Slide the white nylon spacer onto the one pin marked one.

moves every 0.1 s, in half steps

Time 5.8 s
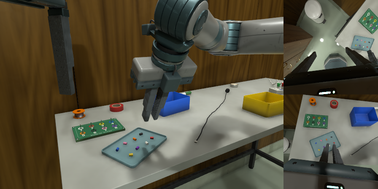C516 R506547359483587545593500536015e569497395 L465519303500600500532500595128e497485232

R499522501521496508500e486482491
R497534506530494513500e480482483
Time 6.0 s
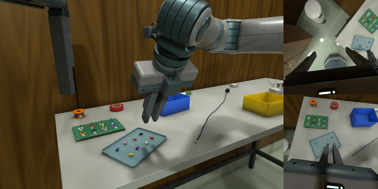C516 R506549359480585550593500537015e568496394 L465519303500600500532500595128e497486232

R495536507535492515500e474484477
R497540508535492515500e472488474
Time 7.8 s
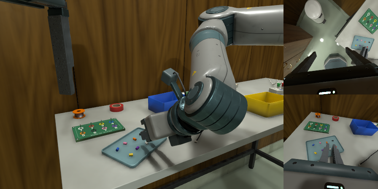C516 R504562362464558573590500544015e558489384 L465519303500600500532500595128e497485232

R497520506e492484491
R497524506e492490491
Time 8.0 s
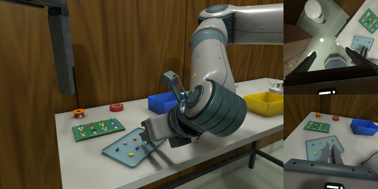C516 R504564362463557573589500545015e558488384 L465519303500600500532500595128e497485232

R498520504
R501516501
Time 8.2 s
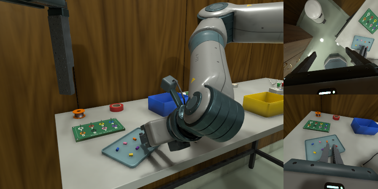C516 R504566363463557573589500545015e557488383 L465519303500600500532500595128e497485232

R500508500
R501504499
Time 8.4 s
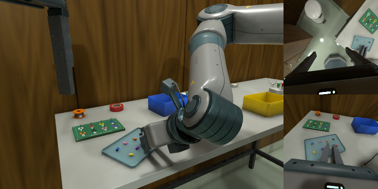C516 R504567363463557573589500545015e557489383 L465519303500600500532500595128e497485232

hold
hold
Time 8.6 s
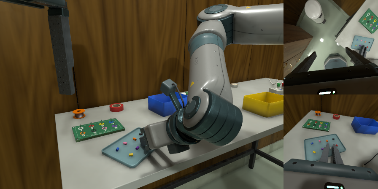C516 R504567363463557573589500545015e557489383 L465519303500600500532500595128e497485232

R501498499500500500497
hold
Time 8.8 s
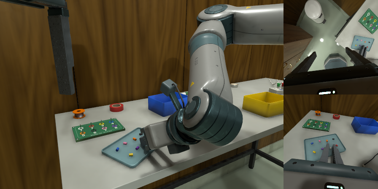C516 R504567363463557573589500545012e557489383 L465519303500600500532500595128e497485232

R501498499500500500497
hold
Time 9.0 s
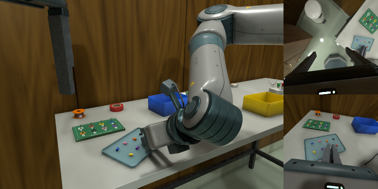C516 R504567363463557573589500545008e557489383 L465519303500600500532500595128e497485232

R501498499500500500497
hold
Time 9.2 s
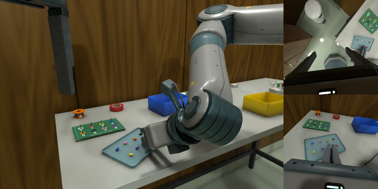C516 R504567363463557573589500545006e557489383 L465519303500600500532500595128e497485232

hold
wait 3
R501484499499502501500
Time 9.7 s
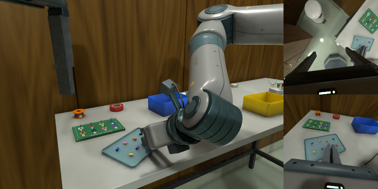C516 R504567363463557573589500545006e557489383 L465519303500600500532500595128e497485232

R500472500494506503500
R494460503485514508500
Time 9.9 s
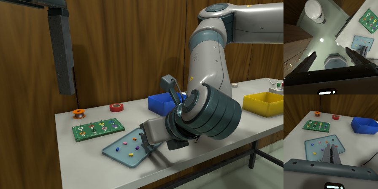C516 R503565363464559573590502543006e558488384 L465519303500600500532500595128e497485232

R491460505477522513500
R487460509471528515500e527482527
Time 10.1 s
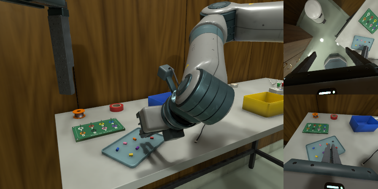C516 R503561364467563570593509535006e560486386 L465519303500600500532500595128e497485232

R485464513469528517500e527482524
R481466515469528517500
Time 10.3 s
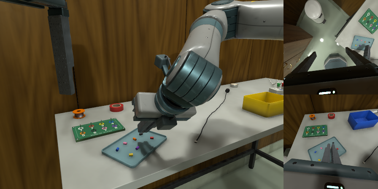C516 R501559365469567568595515528006e562484388 L465519303500600500532500595128e497485232

R477470516469528517500
R472470517469528517500
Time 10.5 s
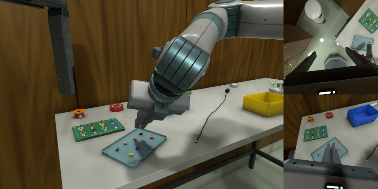C516 R499556367472573563596524515006e565484390 L465519303500600500532500595128e497486232

R469474520469528517500
R468478521469528517500
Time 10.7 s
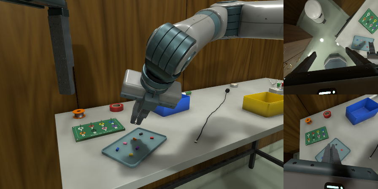C516 R496553369474577558596529504006e567484392 L465519303500600500532500595128e497486232

R463480522469528517500
R462484523469528517500
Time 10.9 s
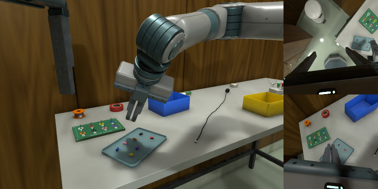C516 R492552371475581552594534492006e569484394 L465519303500600500532500595128e497486232

R462486523471528518500
R459488523471528518500e514508512
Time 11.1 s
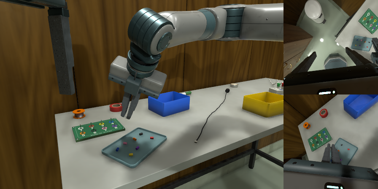C516 R489551373475585547591537480006e570485395 L465519303500600500532500595128e497486232

R459490523469528520500
R458490525468528518500
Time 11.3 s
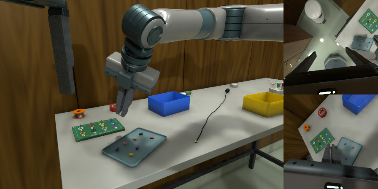C516 R486550375475587542587539472006e572486397 L465519303500600500532500595128e497485232

R458494525469528517500
R455496525469528517500
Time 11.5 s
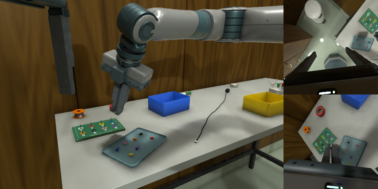C516 R481550378474590534581540457006e573487397 L465519303500600500532500595128e497485232

R456500523471528518500
R456500523471528518500
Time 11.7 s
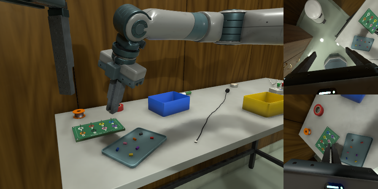C516 R477550380472591529576540449006e573489398 L465519303500600500532500595128e497485232

R458504522471528518500
R458504522469528520500e503522503
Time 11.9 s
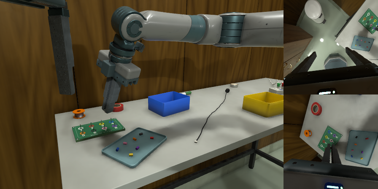C516 R472551382469593522567538436006e573491398 L465519303500600500532500595128e497485232

R459508521468528518500e501524501
R461508519469528517500e500522500
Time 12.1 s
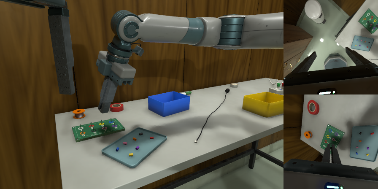C516 R470552384466593517561535429006e574493399 L465519303500600500532500595128e497485232

R462510515469528517500
R465512512471528518500
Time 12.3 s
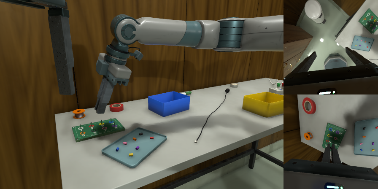C516 R466553386463592511553530421006e574495399 L465519303500600500532500595128e497486232

R468512512471528518500
R472516511471526518500
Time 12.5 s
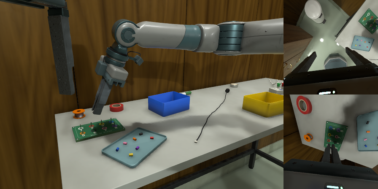C516 R462555387458591504542524412006e575497399 L465519303500600500532500595128e497485232

R475514509472526517500e506552500
R480514505477522516500e502582493
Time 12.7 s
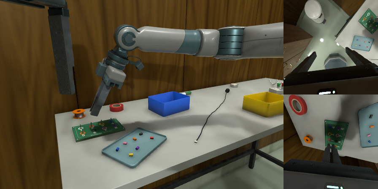C516 R460556388454589500534518408006e576501400 L465519303500600500532500595128e497485232

R484512501481518512500e494610478
R490512501482516510500e493616471
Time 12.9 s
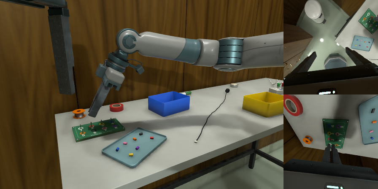C516 R459557388451587497528513405006e576510399 L465519303500600500532500595128e497485232

R491512502484516509500e489608464
R494514503484518509500e492604459
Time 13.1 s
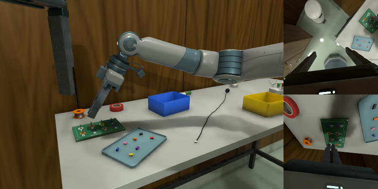C516 R458558389449586495525509404006e576520396 L465519303500600500532500595128e497485232

R494514500482518510500e488602451
R497514500487516509500e491582457
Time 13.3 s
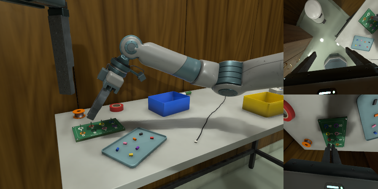C516 R457560389445583493518503402006e575529392 L465519303500600500532500595128e497485232

R500510500490512507500e492560464
hold
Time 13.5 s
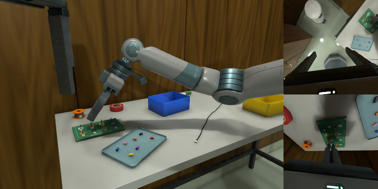C516 R457561389444582492514500401006e575535389 L465519303500600500532500595128e497485232

hold
hold
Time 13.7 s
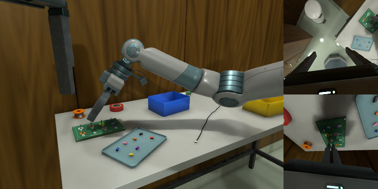C516 R457561389443582492514500401006e575537388 L465519303500600500532500595128e497485232

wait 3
R500496497
hold
hold
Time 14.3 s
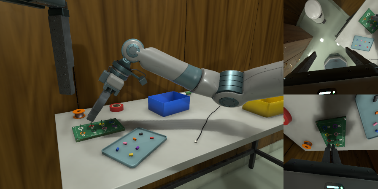C516 R457561389443582492514500401006e574536388 L465519303500600500532500595128e497485232

R502496496
hold
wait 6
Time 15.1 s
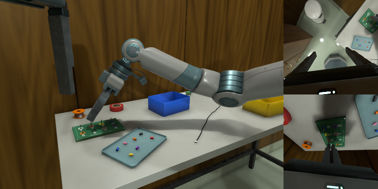C516 R457561389443582492514500401006e574536388 L465519303500600500532500595128e497485232

R492500497
R479502495
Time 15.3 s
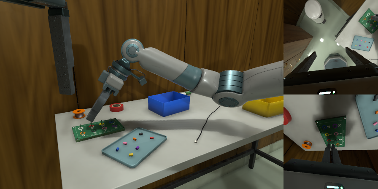C516 R457561389443582492514500401006e574536388 L465519303500600500532500595128e497485232

R471504494
R469506493
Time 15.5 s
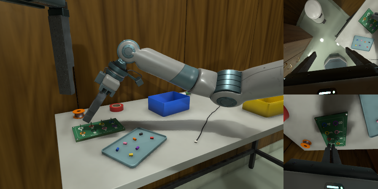C516 R453562388444582492514500401006e572536386 L465519303500600500532500595128e497485232

R478508496
R485506495
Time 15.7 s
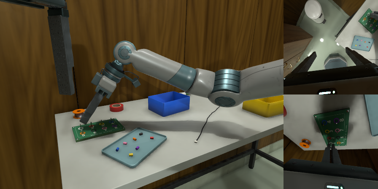C516 R451563388444582492514500401006e570535385 L465519303500600500532500595128e497485232

R493506495
R497506497
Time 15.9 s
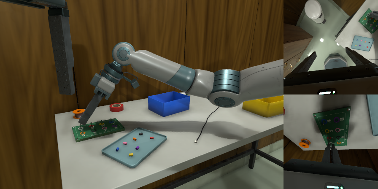C516 R450564388443582492514500401006e569535384 L465519303500600500532500595128e497485232

hold
R501502499
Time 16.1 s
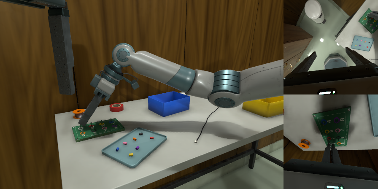C516 R450564388443582492514500401006e569535384 L465519303500600500532500595128e497485232

R501500499
R501500499
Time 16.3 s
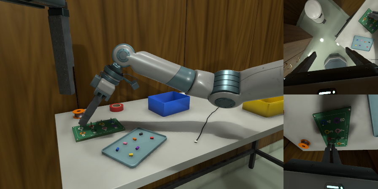C516 R450565388443582492514500401006e569535384 L465519303500600500532500595128e497485232

hold
R502498496
R503498497
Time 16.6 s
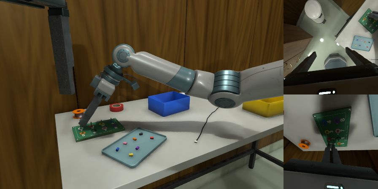C516 R450565388443582492514500401006e569536384 L465519303500600500532500595128e497485232

hold
R501500499
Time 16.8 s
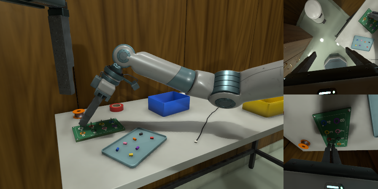C516 R450565388443582492514500401006e569536384 L465519303500600500532500595128e497485232

R500500497
R500500497
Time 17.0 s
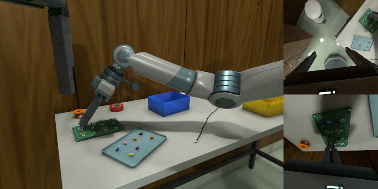C516 R450565388443582492514500401006e569536384 L465519303500600500532500595128e497485232

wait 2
R500502497
R500506497499500499500
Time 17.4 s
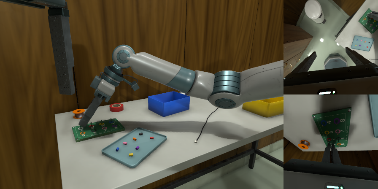C516 R450565388443582492514500401006e569536384 L465519303500600500532500595128e497485232

R503508497501500486500
R503506497503500470500
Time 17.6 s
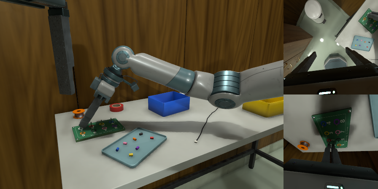C516 R450567388446583492514500401006e568535383 L465519303500600500532500595128e497485232

R503502497506500459500 L502498496
R503502497508500455500
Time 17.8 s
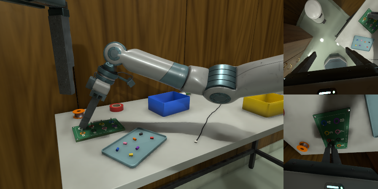C516 R450567388453588493514499401006e562529380 L465519303500600500532500595128e497485232

R503500497506500462500
R503500497506500471500
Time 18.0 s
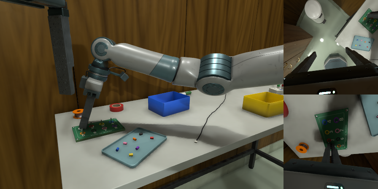C516 R451567388466594495514499401006e554520375 L465519303500600500532500595128e497485232

R501500499504500475500
R503500497505500479500
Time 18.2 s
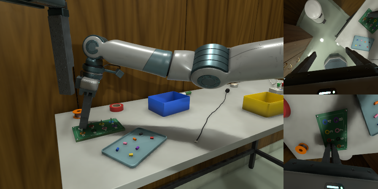C516 R451568388476597496514499401006e549514369 L465519303500600500532500595128e497485232

hold
hold
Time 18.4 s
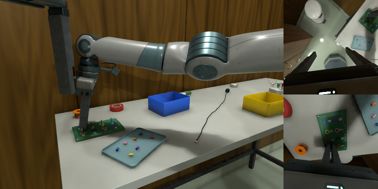C516 R451568388481598497514499401006e544508364 L465519303500600500532500595128e497485232

hold
R503498497500500500500
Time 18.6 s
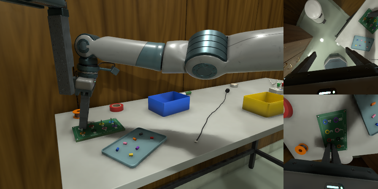C516 R451568388482598497514500401006e544507364 L465519303500600500532500595128e497485232

hold
hold
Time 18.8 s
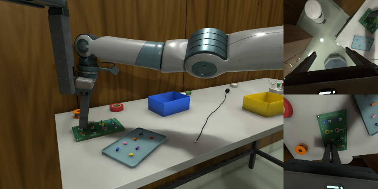C516 R451568388483598497514500401006e543506363 L465519303500600500532500595128e497485232

hold
hold
R503498497501500501509
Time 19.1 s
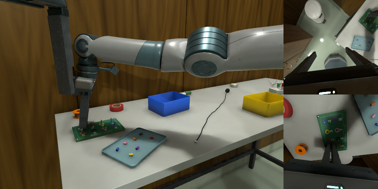C516 R451568388483599497514500401006e543506363 L465519303500600500532500595128e497485232

hold
hold
hold
